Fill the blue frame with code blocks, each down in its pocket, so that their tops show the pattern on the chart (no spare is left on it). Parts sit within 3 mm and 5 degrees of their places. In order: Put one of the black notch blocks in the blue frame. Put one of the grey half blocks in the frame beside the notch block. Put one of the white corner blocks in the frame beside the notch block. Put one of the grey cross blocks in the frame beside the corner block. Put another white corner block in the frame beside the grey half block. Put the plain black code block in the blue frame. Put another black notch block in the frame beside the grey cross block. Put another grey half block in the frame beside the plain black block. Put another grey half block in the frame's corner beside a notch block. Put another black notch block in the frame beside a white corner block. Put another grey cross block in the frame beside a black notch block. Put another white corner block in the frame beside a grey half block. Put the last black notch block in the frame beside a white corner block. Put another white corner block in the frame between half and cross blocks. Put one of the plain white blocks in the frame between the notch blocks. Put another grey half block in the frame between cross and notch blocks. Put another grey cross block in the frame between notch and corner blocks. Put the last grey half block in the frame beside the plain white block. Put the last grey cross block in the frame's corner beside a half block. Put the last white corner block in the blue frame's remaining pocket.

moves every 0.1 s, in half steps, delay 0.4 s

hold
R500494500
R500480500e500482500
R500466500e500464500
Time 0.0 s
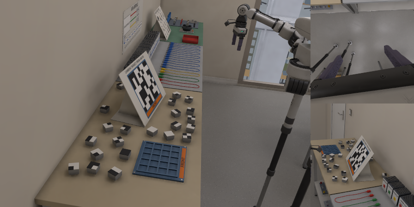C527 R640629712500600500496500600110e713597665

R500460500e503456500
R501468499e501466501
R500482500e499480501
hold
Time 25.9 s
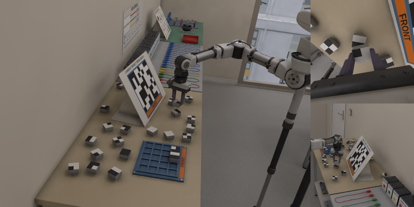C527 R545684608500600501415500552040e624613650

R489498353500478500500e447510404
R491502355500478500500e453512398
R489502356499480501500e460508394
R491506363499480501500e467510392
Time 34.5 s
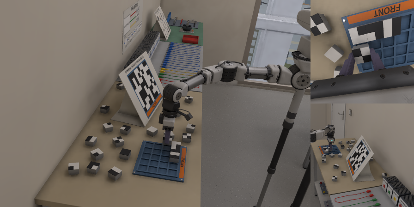C527 R528690529500600500486500401040e596624588

hold
hold
hold
hold
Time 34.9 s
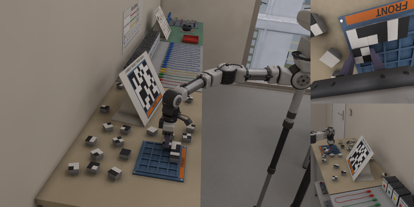C527 R529695528500600500486500401040e596627588

hold
hold
R500476500500502500540e499480501
R500446500500506500540
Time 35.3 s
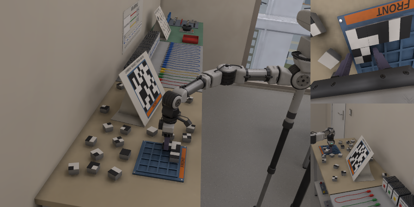C527 R528697529500600500486500401055e596627588

R493408504500522497540
R486390506498544493540
R478390509495570490540
R473404511492586488533e503456459
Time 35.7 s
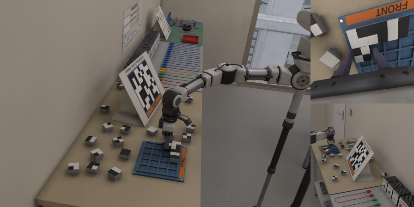C527 R528694529500600500485500401055e596626588

R469420515492596488500
R467430515491598489500
R468442514488600492500
R467450515486600495500
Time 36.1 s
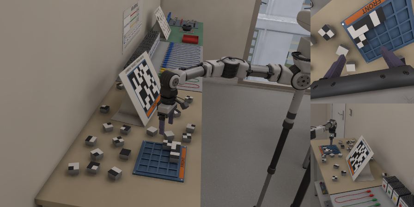C527 R525673530504600497450500413099e596617585

R467456518486602498500
R468458517486602498500e503478552
R468462517486602500500e504476561
R467466515486602503500e508476562
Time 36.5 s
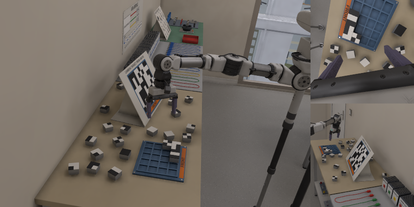C527 R519659533505599486406500466110e597611578

R467470515486602506500e509476558
R467474515488602508500
R468476517490602510500
R469480515493602513500
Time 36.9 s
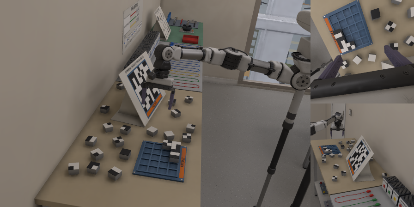C527 R512651537491597477407500537110e598607588

R471484514495598514500e507470487
R472490512496588513500e503478467
R478498509498568511500e499488463
R485506508499546507500e499498472
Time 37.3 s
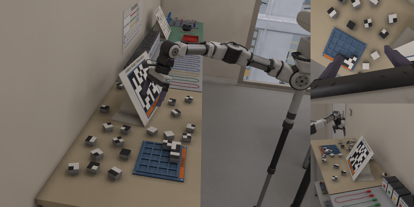C527 R505645540469594485454500589110e599602596

R492506506500522503500e499500483
hold
R500500500
R500500500500500500500
